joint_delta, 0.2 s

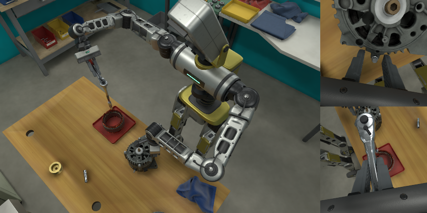R joints 78 91 -65 95 -50 91 -71, 367 -387 378, 11 64 -76, 99 -17 -1, 13. L joints 65 19 -91 103 -115 87 46, 355 15 112, 0 0 -100, -63 -77 0, 32. Torso joints 473. Base. Camera 656 381 1176, -39 -43 -82, -74 68 0

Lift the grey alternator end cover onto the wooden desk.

R501500501500502501500487 L487498490487485484494500 B500500500
